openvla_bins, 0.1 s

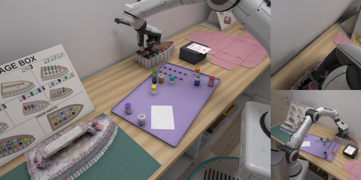R 68 -229 1079, 7 75 66, 59 -56 58, 21, tips 21 37 176, 21 97 178, 9 62 100, -14 57 90, -31 57 80. Base. Camera 570, -5 -77 -64

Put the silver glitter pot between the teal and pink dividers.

128 121 122 128 128 128 41 128 128 128 128 128 128 128 128 129 128 128 130 128 128 129 128 128 128
